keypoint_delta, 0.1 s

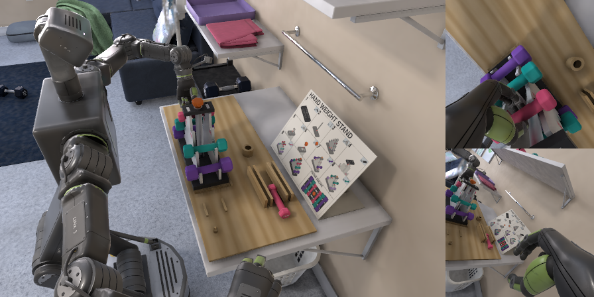R 48 593 291, 18 88 44, 32 -47 82, 33, tips 15 23 124, 24 71 126, 6 71 126, -10 40 66, -21 39 60. L -106 730 1044, 26 54 -80, 13 -84 -52, 16, tips 14 -33 123, 22 -64 125, 4 -64 125, -10 -43 56, -22 -41 51. Base. Camera 953, 0 66 75, 100 1 0

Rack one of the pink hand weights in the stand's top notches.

R500500500t499500500i500501500m500500500r500500500l500500499 L500504499499512508502488493t500490497i500506499m500506498r500500500l500500500 B500500500
